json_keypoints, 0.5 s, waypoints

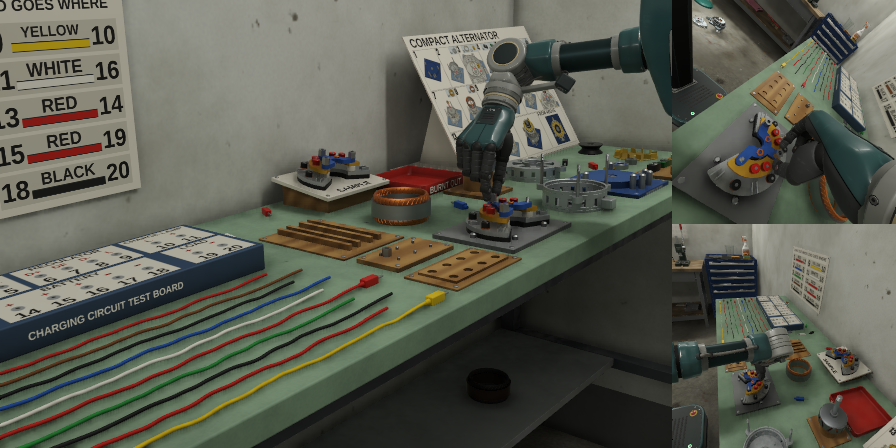R 511 -304 61, 0 0 -100, -11 99 0, 9, tips 15 29 124, 15 64 125, 7 43 74, -10 40 65, -21 39 59. Base. Camera -178 815 368, 66 -71 -27, -74 -67 -4
{"arm": {"points": [510.9, -303.9, 180.6, 512.2, -318.5, 60.6, 509.0, -289.4, 60.6], "thumb": [14.5, 29.5, 124.2], "index": [15.3, 64.2, 125.5], "middle": [6.6, 43.3, 73.6], "ring": [-9.5, 40.4, 65.3], "little": [-21.0, 39.1, 58.9]}, "base": [0.0, 0.0, 0.000]}

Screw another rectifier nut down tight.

{"arm": {"points": [510.6, -303.4, 178.2, 517.1, -311.8, 58.2, 502.9, -295.2, 58.3], "thumb": [14.5, 33.5, 124.2], "index": [15.3, 57.4, 125.6], "middle": [6.5, 43.8, 72.9], "ring": [-9.6, 40.4, 65.4], "little": [-20.7, 39.1, 58.9]}, "base": [0.1, 0.0, 0.000]}
